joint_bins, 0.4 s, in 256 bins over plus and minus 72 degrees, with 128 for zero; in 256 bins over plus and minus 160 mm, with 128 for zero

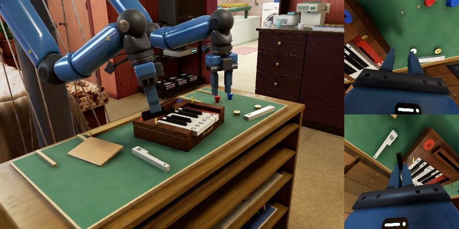R joints -10 23 98 -1 -109 -34, 591 -127 131, 23 2 -97, -68 72 -14, 10. L joints -5 38 69 0 -106 -32, 648 162 103, 2 -1 -100, 61 79 1, 37. Torso joints 628. Base. Camera 1075 -720 423, -54 75 -38, 82 57 -5

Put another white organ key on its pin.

118 133 121 125 131 66 0 134 126 132 128 125 190 100 128 128 128 128
